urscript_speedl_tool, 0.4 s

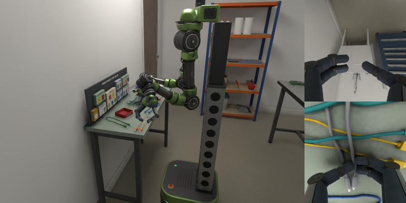R -97 682 1633, 2 100 -1, 35 0 94, 1, tips 0 -10 130, 12 8 131, -12 8 131. L -44 493 931, -28 80 -53, 89 1 -45, 26, tips 0 22 130, 12 -21 131, -12 -21 131. Base. Camera 1544, 0 37 93, 100 0 0

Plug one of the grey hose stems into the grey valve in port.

speedl(in_tool([0.000, 0.059, -0.021, -0.01, 0.00, -0.24]), a=5) # right
rq_move(255) # right
set_thumb([0.000, 0.000, 0.000]) # right
set_index([0.000, 0.000, 0.000]) # right
set_middle([0.000, 0.000, 0.000]) # right
speedl(in_tool([0.000, 0.000, 0.000, 0.00, 0.00, 0.00]), a=5) # left
rq_move(202) # left
set_thumb([0.000, 0.000, 0.000]) # left
set_index([0.000, 0.000, 0.000]) # left
set_middle([0.000, 0.000, 0.000]) # left
set_base([0.000, 0.000, 0.000])
